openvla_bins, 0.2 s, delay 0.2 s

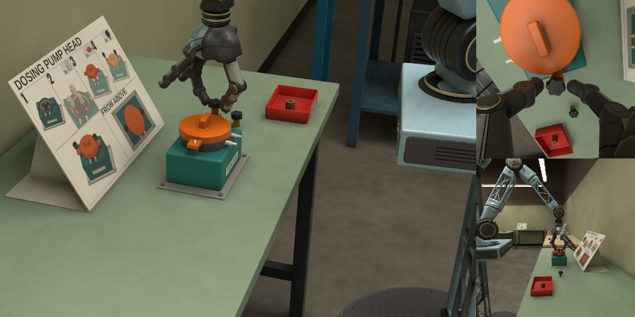R -51 -130 1696, -2 87 49, -79 -32 53, 33, tips 0 -30 175, 30 125 157, 0 27 178, -30 122 159. Camera 856, 3 -88 -48

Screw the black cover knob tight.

128 128 128 128 127 127 18 128 130 128 128 128 128 128 126 128 128 128 128
